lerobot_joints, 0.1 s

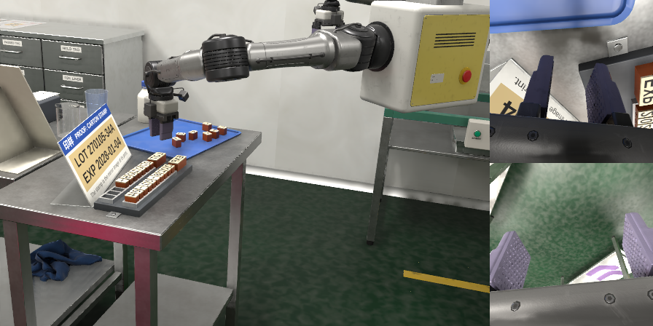R joints 102 27 -89 88 100 -96 62, 561 -108 301, 0 0 -100, 0 -100 0, 94. L joints 102 94 -118 94 88 -74 105, 357 638 84, 0 0 -100, -97 -26 0, 35. Torso joints 339. Base. Camera -1077 1242 572, 80 -50 -35, -51 -86 5
{"right_j1.pos": 101.6, "right_j2.pos": 27.2, "right_j3.pos": -89.3, "right_j4.pos": 88.1, "right_j5.pos": 100.1, "right_j6.pos": -96.4, "right_j7.pos": 61.6, "right_grip.pos": 100, "left_j1.pos": 101.9, "left_j2.pos": 94.0, "left_j3.pos": -118.1, "left_j4.pos": 94.1, "left_j5.pos": 87.8, "left_j6.pos": -74.0, "left_j7.pos": 105.5, "left_grip.pos": 37, "t1.pos": 339.3, "forward.pos": 0.0, "left.pos": 0.0, "turn_left.pos": 0.0}

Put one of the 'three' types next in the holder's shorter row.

{"right_j1.pos": 101.6, "right_j2.pos": 27.2, "right_j3.pos": -89.3, "right_j4.pos": 88.1, "right_j5.pos": 100.1, "right_j6.pos": -96.4, "right_j7.pos": 61.6, "right_grip.pos": 100, "left_j1.pos": 100.0, "left_j2.pos": 86.6, "left_j3.pos": -117.9, "left_j4.pos": 94.3, "left_j5.pos": 89.3, "left_j6.pos": -72.0, "left_j7.pos": 105.7, "left_grip.pos": 37, "t1.pos": 339.2, "forward.pos": 0.0, "left.pos": -0.1, "turn_left.pos": 0.0}
